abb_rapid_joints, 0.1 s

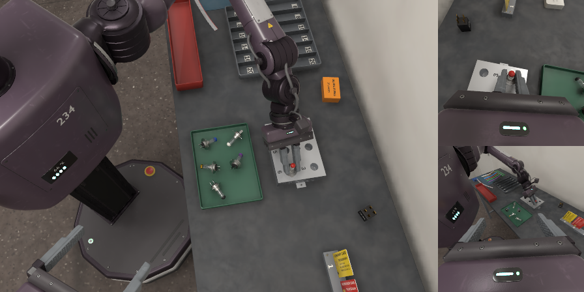R joints 46 73 -16 134 -58 48 -104, 324 -85 347, -13 88 -45, 99 16 2, 110. L joints 88 95 -113 120 -28 1 -110, 457 308 51, 53 -41 -74, -62 -79 0, 17. Torso joints 728. Camera 503 -32 892, -25 31 -92, 81 59 -2
T_ROB_R: MoveAbsJ [46.0,73.2,-16.3,134.1,-57.7,48.3,-104.1], vmax, fine, tool0;
T_ROB_R: g_MoveTo 110.0;
T_ROB_L: MoveAbsJ [87.8,95.5,-112.7,120.2,-27.5,1.2,-109.7], vmax, fine, tool0;
T_ROB_L: g_MoveTo 16.7;
Set_torso [728.0];

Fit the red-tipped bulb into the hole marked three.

T_ROB_L: MoveAbsJ [88.8,96.5,-110.7,121.1,-30.3,1.8,-108.8], vmax, fine, tool0;
T_ROB_L: g_MoveTo 13.3;
